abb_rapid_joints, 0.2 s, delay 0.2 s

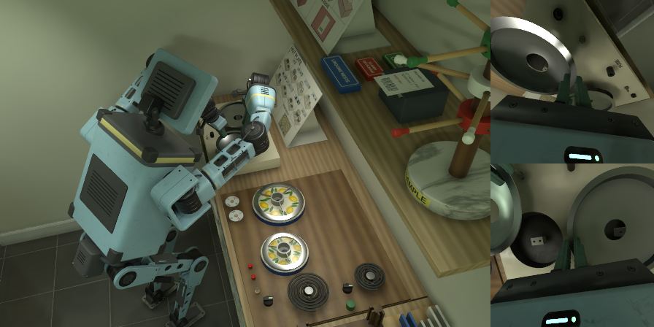R joints 136 6 -92 54 -61 101 -104, 573 -16 116, -31 14 -94, 41 91 0, 8. L joints 151 11 -92 111 -84 87 -79, 435 -26 146, 34 -1 -94, 0 100 -1, 10. Torso joints 280. Base. Camera -436 -1219 1420, 45 55 -70, 73 -68 -6
T_ROB_R: MoveAbsJ [135.8,5.8,-92.2,54.1,-61.1,100.7,-104.2], vmax, fine, tool0;
T_ROB_R: g_MoveTo 8.1;
T_ROB_L: MoveAbsJ [151.0,10.5,-91.6,110.9,-84.5,86.8,-79.3], vmax, fine, tool0;
T_ROB_L: g_MoveTo 10.0;
Set_torso [279.9];
Set_base [0.0,0.0,0.0];

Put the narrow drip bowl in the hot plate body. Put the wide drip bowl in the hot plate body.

T_ROB_R: MoveAbsJ [136.7,5.6,-91.4,55.2,-60.0,98.6,-96.5], vmax, fine, tool0;
T_ROB_R: g_MoveTo 0.1;
T_ROB_L: MoveAbsJ [149.1,10.6,-93.0,106.5,-86.6,86.0,-83.8], vmax, fine, tool0;
T_ROB_L: g_MoveTo 0.1;
Set_base [-0.1,-0.2,0.0];
